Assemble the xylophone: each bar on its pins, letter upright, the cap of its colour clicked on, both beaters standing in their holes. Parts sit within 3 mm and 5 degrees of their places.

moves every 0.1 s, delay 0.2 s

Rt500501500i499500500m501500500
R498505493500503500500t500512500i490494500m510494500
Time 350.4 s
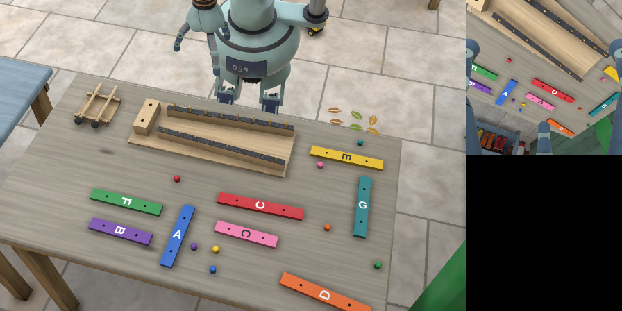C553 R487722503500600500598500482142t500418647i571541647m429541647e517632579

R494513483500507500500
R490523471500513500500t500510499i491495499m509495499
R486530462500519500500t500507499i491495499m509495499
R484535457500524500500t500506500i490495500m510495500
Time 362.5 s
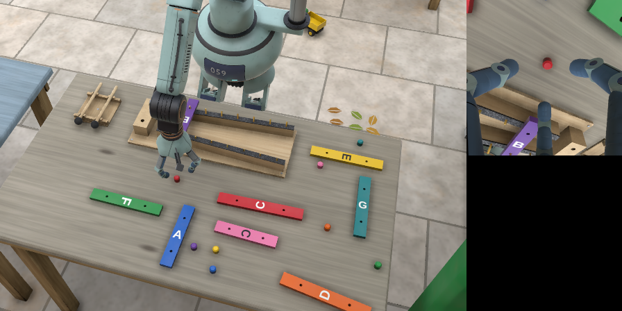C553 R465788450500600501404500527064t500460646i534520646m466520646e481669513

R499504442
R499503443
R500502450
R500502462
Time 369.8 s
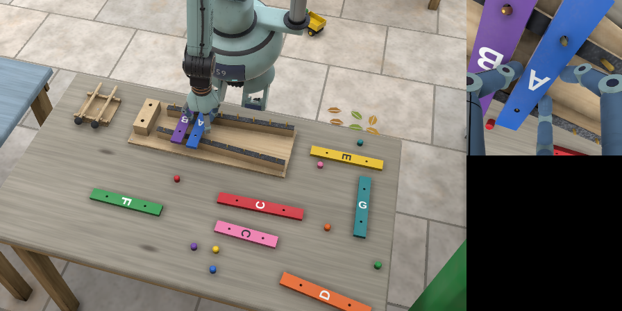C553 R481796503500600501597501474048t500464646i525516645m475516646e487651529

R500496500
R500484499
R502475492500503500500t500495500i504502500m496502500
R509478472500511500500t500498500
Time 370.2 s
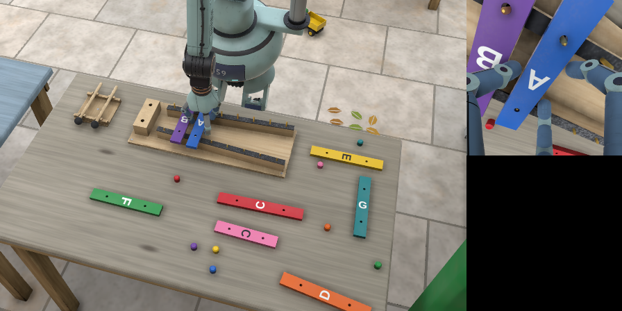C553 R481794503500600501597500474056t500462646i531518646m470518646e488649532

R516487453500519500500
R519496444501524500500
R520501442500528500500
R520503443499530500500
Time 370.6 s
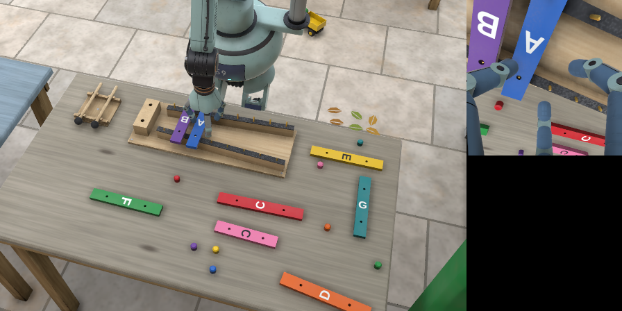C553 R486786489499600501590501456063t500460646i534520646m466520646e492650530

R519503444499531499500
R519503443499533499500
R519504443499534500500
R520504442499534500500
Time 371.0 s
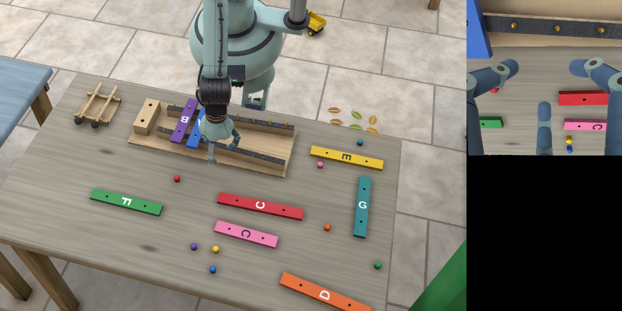C553 R495787464500600502561501421063t500460646i534520646m466520646e496660518

R519503443498533500500
R520503443498532500500
R519503443499530500500
R519503444499527500500
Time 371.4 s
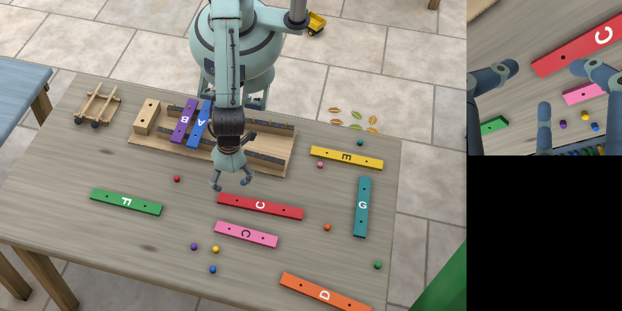C553 R504788439500600501515501401063t500460646i534520646m466520646e500676506

R517503448498524500500
R513502459498517500500
R509501472499510500500
R504501486499505500500
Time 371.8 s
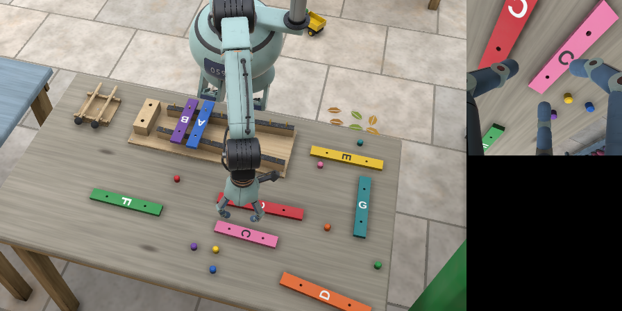C553 R512789417500600501477501403063t500460646i534520646m466520646e505697496

hold
hold
R499511499
R499524499
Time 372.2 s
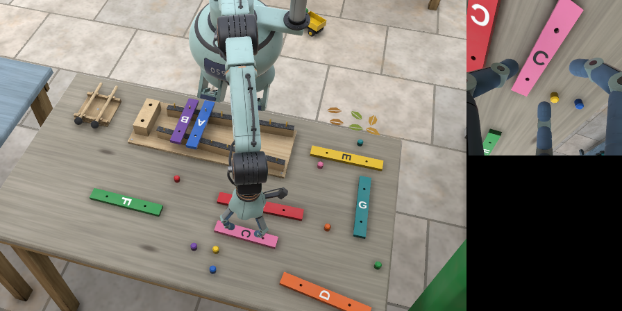C553 R514789412500600500471500404063t500460646i534520646m466520646e506703494

R499534499
R499534499t500505500i495497500m505497500
R500529500t500512500i490494500m510494500
R500520500i490494500m510494500
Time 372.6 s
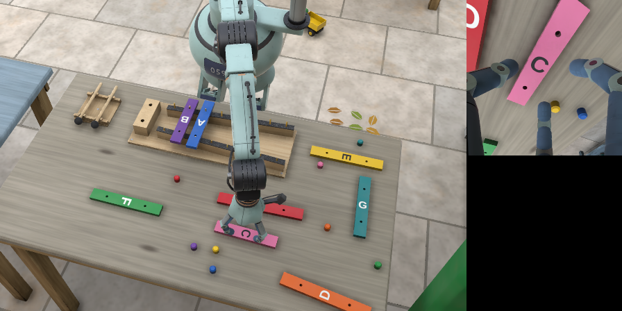C553 R513800411500600500471500404063t500460646i534520646m466520646e506712493

R500510500t500512500i490494500m510494500
Rt500501499i499499499m501499499
Rt500505498i496496498m504496498
Rt500508496i492493495m508493495
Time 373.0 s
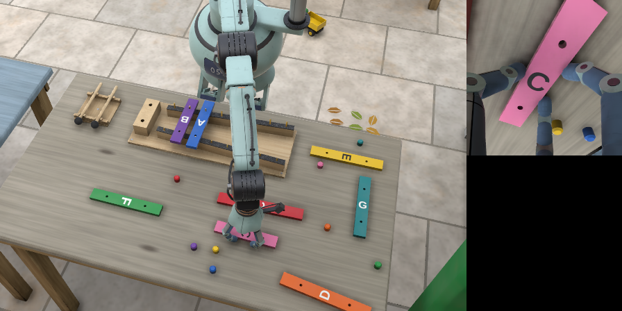C553 R513807411500600500471500404043t500469647i524516647m476516647e506715492

Rt500510497m508492496
Rt500512497i492492497m508492497
R500498500i495493498m505492498
R498487502t500511497i493494498m507493497
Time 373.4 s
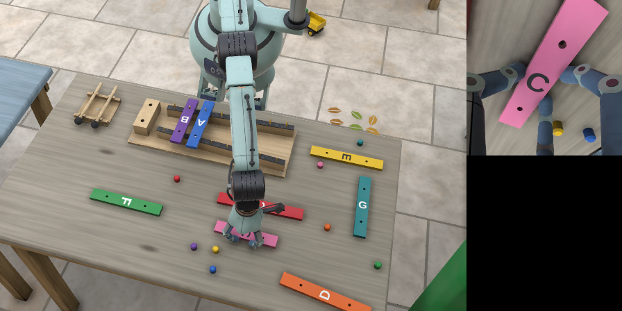C553 R513807411500600500471500404038t500469646i521514644m479514645e506715492

R495475508500502500500
R485473524500508500500
R475478541500515500500
R469482551500519500500
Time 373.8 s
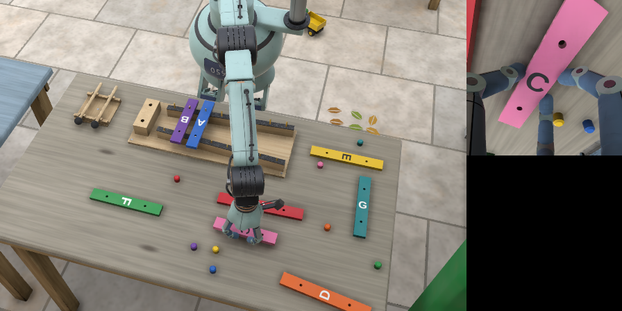C553 R512801414500600499469500405035t500469647i518514644m482514644e504701495

R468486554500522499500i497493498m504494498
R469488554501524499500
R468487555501526500500
R468488554501526500500
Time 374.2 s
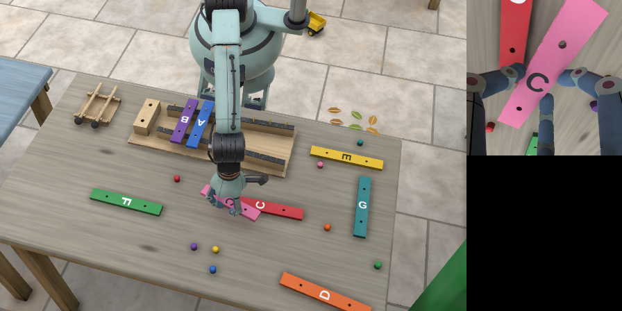C553 R496793438501600498438499421035t500469647i517514644m482514644e496676506

R468489555502527500500
R468491554502528500500
R467492554501528500500m503493498
R467493555501528500500
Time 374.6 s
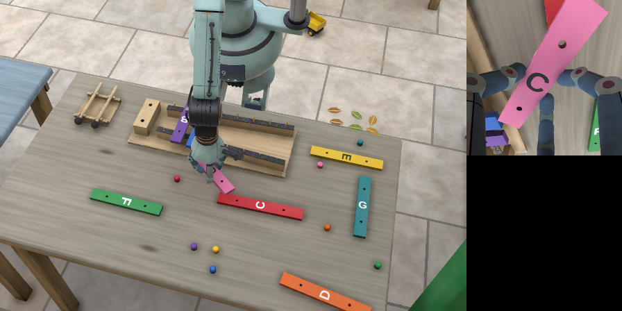C553 R484789458500600499415500447035t500469647i517514644m482514644e489660518

R468494554501527500500
R467494555501526500500i498492498
R467494554501524500500
R467494554501523500500
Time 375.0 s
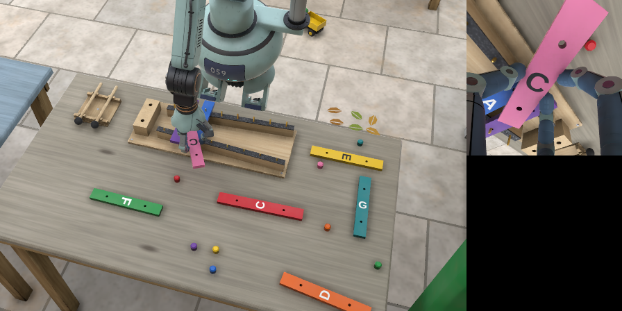C553 R470786482500600498401500487034t500469647i517514644m483514644e483651531

R469495551501520501500t500513496i495494497m505493497
R475496543501516501500
R482497531501510500500
R490499516501505500500
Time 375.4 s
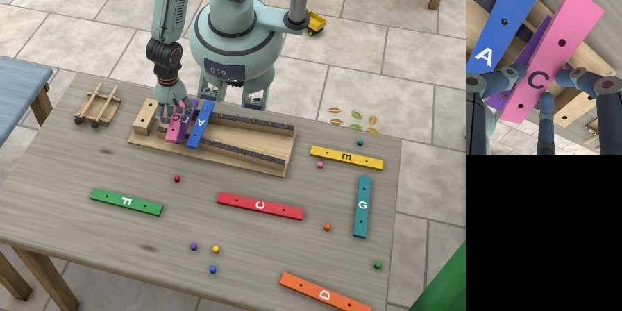C553 R456784505500600499402500519033t500470647i516514644m483514644e478645542

R496500505
R499500500
hold
R500500500501500501500
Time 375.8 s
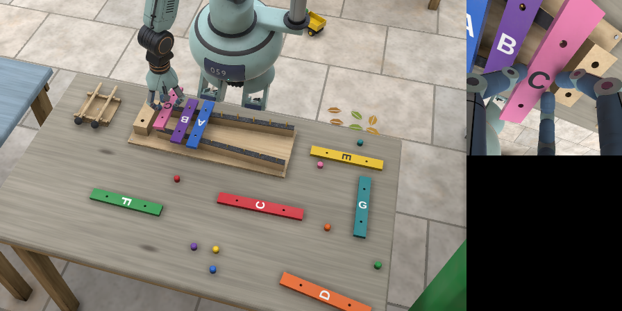C553 R452783511500600499404500526031t500471647i515514644m485514644e477644544

R501504499503499506500
R502508497504498511500
R503512496502499508500i498492498m503492498
R502515498
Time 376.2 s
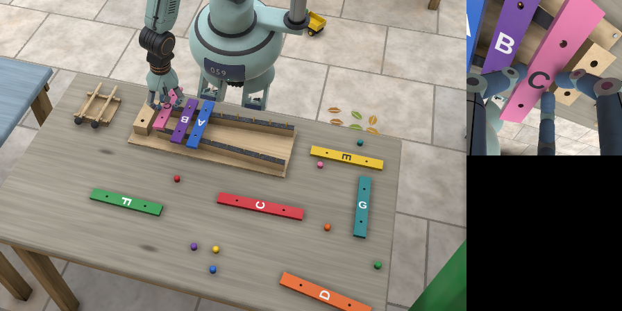C553 R452784511494600502403494525031t500471647i515514644m485514644e479645541

R500515500500500501500
R500514500
R500512500
R500510500
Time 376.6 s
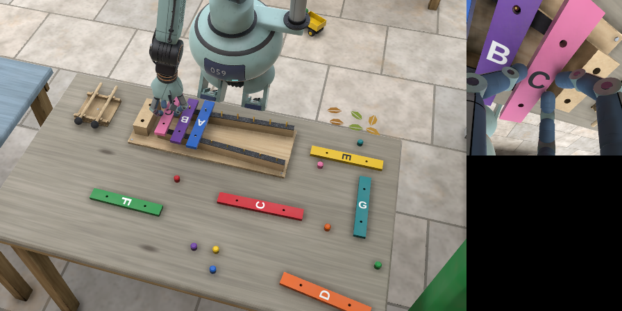C553 R452790510488599503404488525031t500471647i515514644m485514644e477649536

R500507500
hold
hold
Rt500510497i498495498m502495498
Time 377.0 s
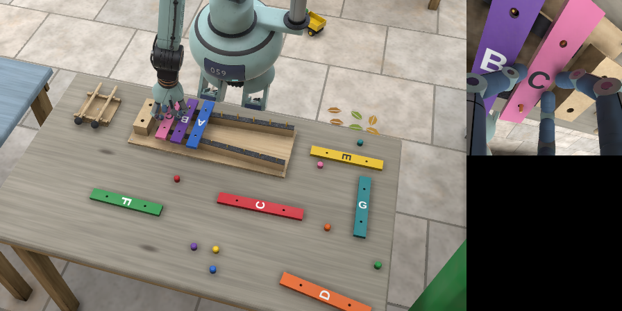C553 R452794510488599503404488525031t500470647i515514644m485514644e476651534

Rt500504499i499498499m501498499
Rt500499500i501500500m499500500
Rt500497500i503501500m497501500
Rt500495500i505502501m495502501
Rt500491500i512504502m487505502
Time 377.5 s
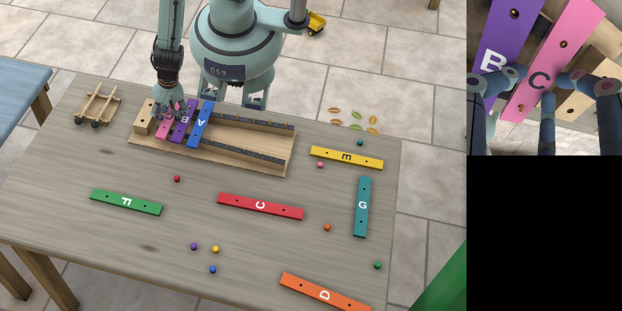C553 R452794510488599503404488525032t500469647i515515644m485514644e476651534

Rt500491500i512503502m487504502
Rt500491500i510502502
Rt500491500i506500501m494500501
Rt500491501
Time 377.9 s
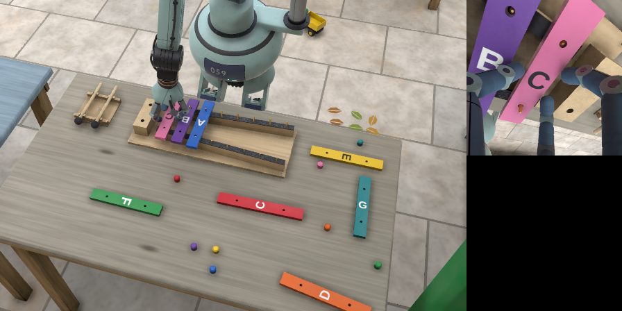C553 R452794510488599503404488525049t500466646i526518646m473518646e476651534

R501499500t500486501i506502500m495502500
R500488497500499500500t500485501
R499476492500496500500t500484501
R492478473501486499500t500488501
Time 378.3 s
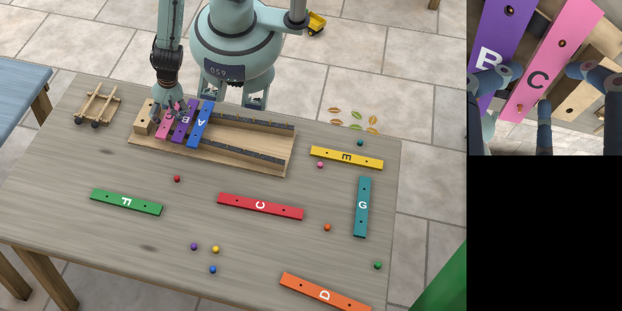C553 R452792509488599503404488524062t500460646i533519646m467519646e476650535

R483489452502475499500t500504501m499500500
R478499441503467499500t500510500
R477503439503462498500t500510500
R478504441502460497500
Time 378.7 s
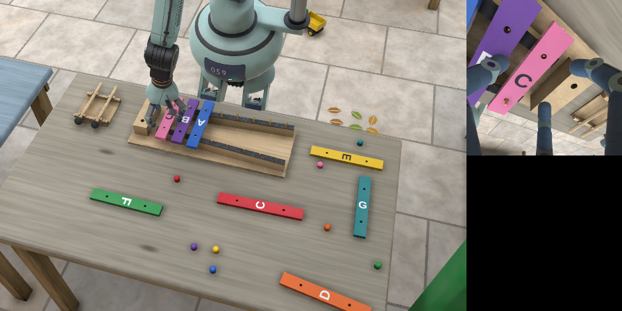C553 R447786495489599502401489498069t500452647i535520646m466520646e476652532

R478503441501458497500
R477504441501457497500
R477504441501458496500
R477504441501461496500
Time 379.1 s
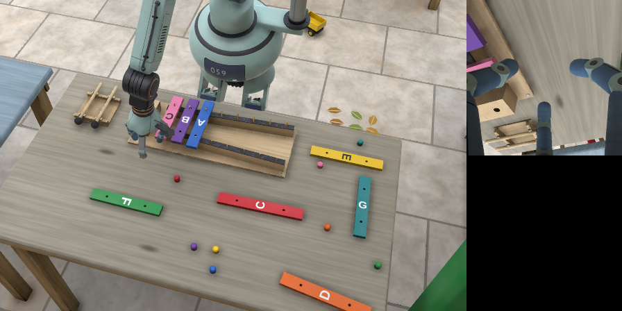C553 R437788466493600500424495435064t500460647i535520646m466520646e470665521

R478503442500464497500
R482503451500473497500
R487502464500482498500
R493501481499491499500
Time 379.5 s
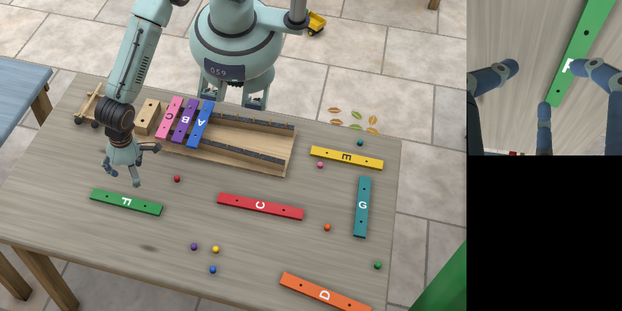C553 R429789442500600501466500406064t500460647i535520646m466520646e463685510

hold
R499499499
hold
hold
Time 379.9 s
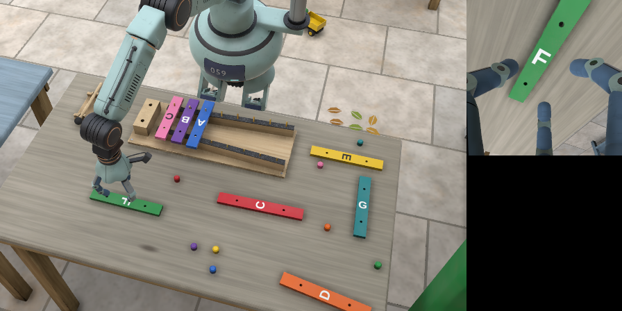C553 R427789437501600500474500404064t500460647i535520646m466520646e462691507

hold
hold
R500512499
R499525498500499501500
R499534498
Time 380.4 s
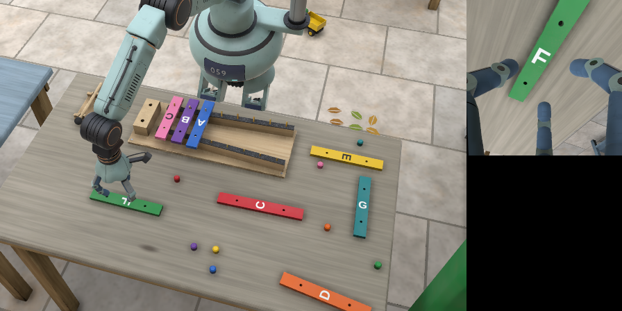C553 R427791437501600500473500404064t500460647i535520646m466520646e462692507

R500535499t500506500i495497500m505497500
R500529500t500512500i490494500m510494500
R500520500t500512500i490494500m510494500
R500510500t500512500i490494500m510494500
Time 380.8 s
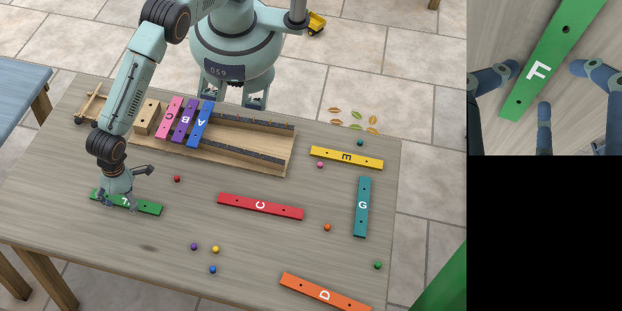C553 R427805436500600500474500403054t500465647i531518646m470518646e461701504

R500504500t500502499i499499499m501499499
Rt500506498i496496498m504496498
Rt500509496i493493496m507493496
Rt500511496i491492496m509492496
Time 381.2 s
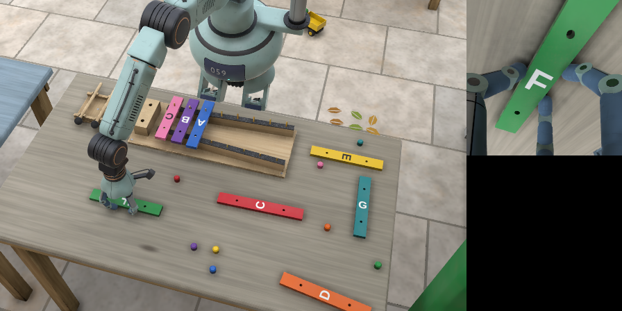C553 R427807436500600500474500403044t500469647i525516646m475516646e460703504

Rt500513496i491491496m509491496
R500499500t500512496i494492497m506492497
R502488501500501500500i496492498
R506476505500503500500i497492498m504491498
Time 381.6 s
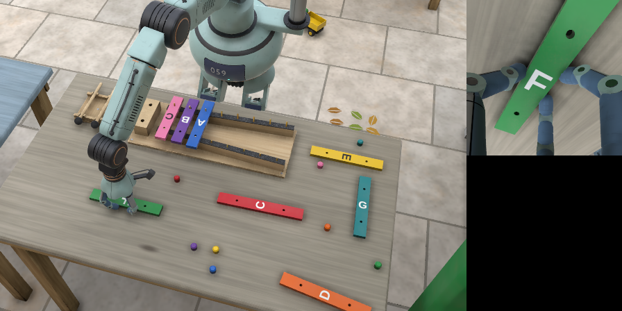C553 R427808436500600500474500403038t500470647i521515645m479515645e460703504

R521471516500510500500
R536475528500517500500
R545479534500523500500i497491498m503491497
R547482536500526500500
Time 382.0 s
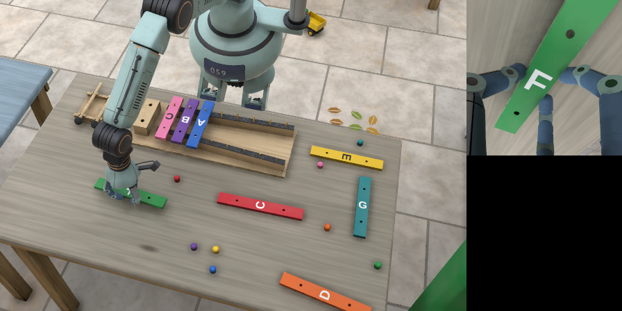C553 R435797443500600500461499408038t500470647i521515645m479514645e465686508

R547483536500528499500
R546485536500530499500i493494497m507494497
R547487536501532499500
R547489536501532499500
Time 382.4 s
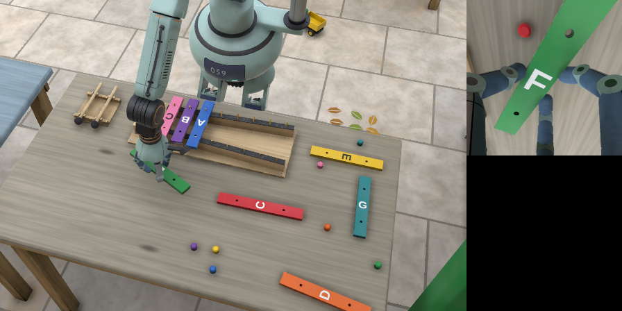C553 R455790459499600499426499432038t500469647i521514645m480514645e476666517

R548491537501533499500
R548493537500532499500
R547494537500531499500
R548494537501531499500
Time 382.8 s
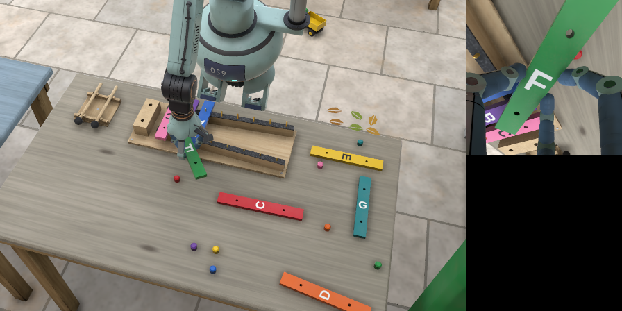C553 R475786475499600499404499474036t500470647i519515645m482515645e486654526

R547494536501528499500
R544494534500524500500i496493497m503492497
R535495527500518500500
R525497519501512499500
